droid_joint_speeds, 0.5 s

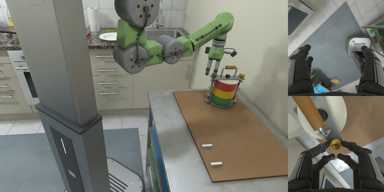R joints 26 -9 86 33 123 144 -93, 480 -395 189, 0 0 -100, -98 -18 0, 29, tips 18 -22 147, 18 22 146, -18 11 143, -18 -10 143. L joints 49 -29 92 55 71 -160 112, 325 478 195, 0 0 -100, 0 -100 0, 126, tips 18 74 147, 18 -74 147, -18 -74 147, -18 74 147. Torso joints 805. Base. Camera -459 -579 629, 70 44 -56, 55 -83 3

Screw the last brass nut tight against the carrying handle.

[0.06, -0.08, 0.04, 0.03, 0.01, -0.01, -1.71, 0.74, 0.000, 0.002, 0.000, 0.000, -0.002, 0.000, 0.000, 0.015, 0.004, 0.000, -0.014, 0.004, 0.00, 0.00, -0.02, 0.01, -0.01, 0.01, -0.01, 0.00, 0.000, 0.000, 0.000, 0.000, 0.000, 0.000, 0.000, 0.000, 0.000, 0.000, 0.000, 0.000, 0.004, 0.000, 0.000, 0.000]
